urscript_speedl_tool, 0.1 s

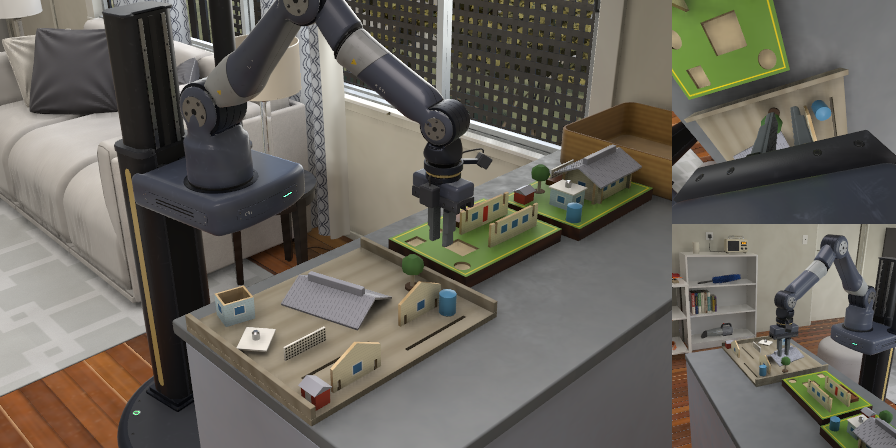R 172 696 1336, 0 100 1, 65 1 -76, 22. Base. Camera 822, -2 44 90, 100 3 0

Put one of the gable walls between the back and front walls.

speedl(in_tool([-0.193, 0.080, 0.022, 0.00, 0.00, 0.00]), a=5)
rq_move(204)
set_base([0.000, 0.000, 0.00])
